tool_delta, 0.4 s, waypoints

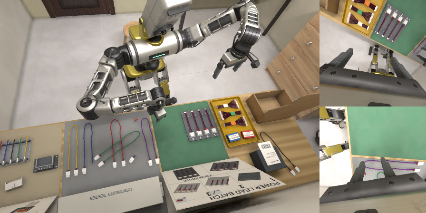R 43 823 380, 1 100 0, 49 -1 -87, 46. L 362 609 523, 0 100 0, -90 0 -43, 110. Base. Camera 914, 7 88 47, 100 -8 0

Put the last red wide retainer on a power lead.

R463475510501500420500 L500500500
